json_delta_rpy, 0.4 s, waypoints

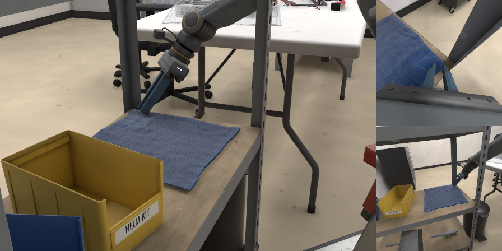R 605 577 585, 11 57 -81, 98 -21 -1, 22. Camera -504 953 1039, 83 -38 -40, -42 -91 -1

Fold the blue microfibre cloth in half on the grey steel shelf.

{"arm": {"position": {"x": 0.1, "y": 0.1, "z": -2.8}, "rotation": {"roll": 0.3, "pitch": 0.1, "yaw": 0.5}, "grip": 0.00}}
